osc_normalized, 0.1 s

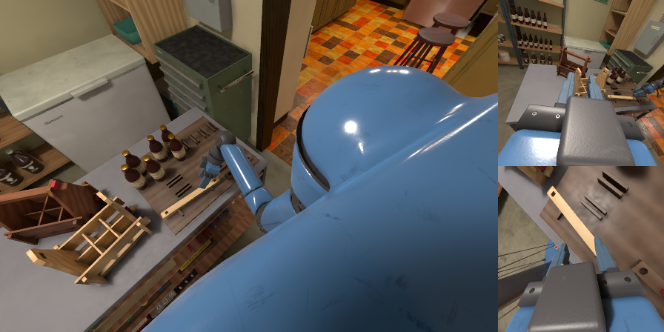R 505 -213 117, 16 55 -82, 78 -58 -24, 50. L 270 403 445, 96 -24 -13, -24 -97 5, 26. Base. Camera 78 -50 878, 37 -39 -84, -72 -69 0

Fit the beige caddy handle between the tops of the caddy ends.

[-0.005, -0.073, -0.035, 0.005, -0.051, 0.106, -0.06, 0.000, 0.000, 0.000, 0.000, 0.000, 0.000, 0.44, 0.000, 0.000, 0.000]
